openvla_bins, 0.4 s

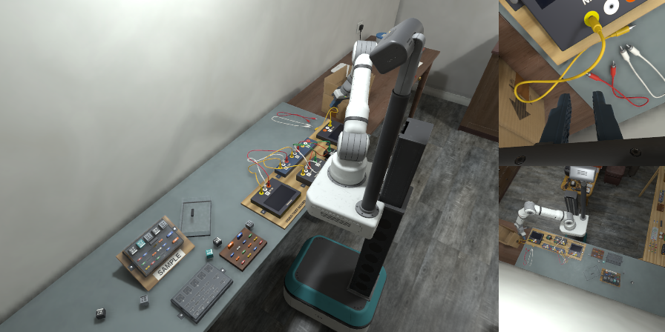R 487 -353 2016, -31 46 83, -87 21 -44, 22. Base. Camera 1279, -4 -73 -68

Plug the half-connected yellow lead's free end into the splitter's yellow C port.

116 110 149 101 172 154 52 128 128 128
